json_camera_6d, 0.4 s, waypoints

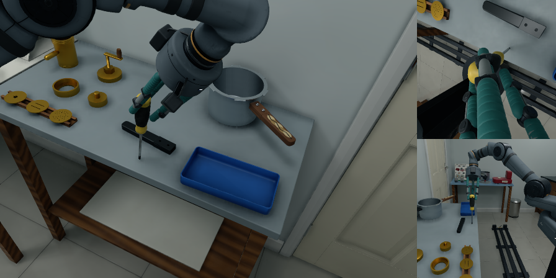R -130 -67 646, -59 37 72, 72 -17 67, 38. Base. Camera 592, 10 -71 -69
{"arm": {"position": [-0.130, -0.067, 0.646], "rotation": [-0.367, -0.915, 0.167, 0.723, -0.168, 0.670], "gripper": 0.038}, "base": [0.000, 0.000, 0.000]}

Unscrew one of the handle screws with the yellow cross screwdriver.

{"arm": {"position": [-0.135, -0.067, 0.650], "rotation": [-0.515, -0.747, 0.420, 0.807, -0.258, 0.531], "gripper": 0.035}, "base": [0.000, 0.000, 0.000]}
